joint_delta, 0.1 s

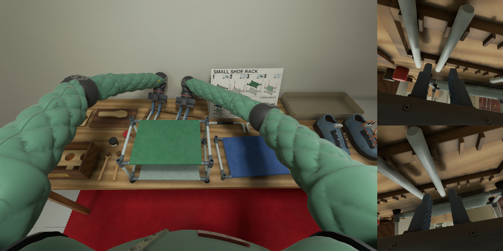R joints 61 9 -77 51 99 -104 55, 797 35 826, -69 16 -70, -23 -97 0, 28. L joints 74 18 -107 48 -74 106 -163, 838 207 825, -69 16 -71, -23 -97 0, 28. Torso joints 802. Base. Head 0 50. Camera 141 1 1559, 63 0 -78, 0 -100 0

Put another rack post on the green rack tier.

R492490497475490507481500 L487488498475494493487500 B500500500 E500500
